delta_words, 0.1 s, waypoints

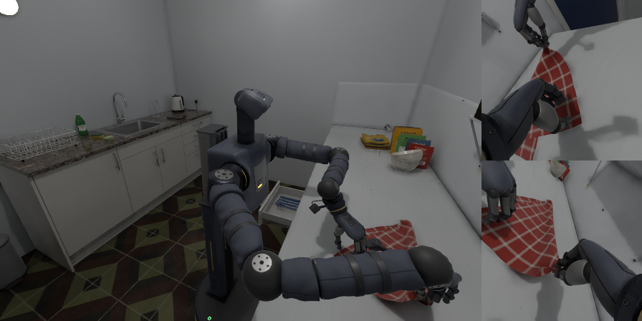R 457 537 368, 18 98 -2, 77 -13 62, 0, tips 15 38 125, 22 52 126, 1 52 127, -12 47 121, -28 48 110. L 359 599 560, 3 100 -2, -60 3 80, 32, tips 15 -23 124, 21 -70 125, 4 -70 126, -13 -70 122, -27 -72 110. Base. Camera 1525, -1 41 91, 100 1 0

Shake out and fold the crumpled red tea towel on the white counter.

R right 0t503532485i497482492m503489494r500500500l500500500 L right 4 down 6 near 4 cw 12 open 1t500500500i501500501m499500500r500500500l500500500 B500500500
